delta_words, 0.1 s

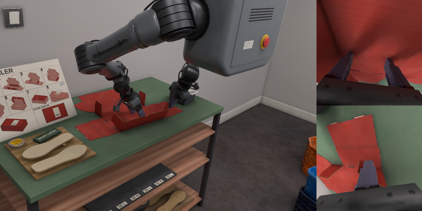R 124 649 1403, -33 92 23, 59 39 -71, 0. L -36 688 1350, 39 86 32, -63 0 78, 74. Base. Camera 707, 4 42 91, 100 -9 0

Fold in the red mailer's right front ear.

R left 35 up 7 near 14 tipaway 0 open 1 L right 1 down 10 near 1 tipaway 0 open 1 B500500500
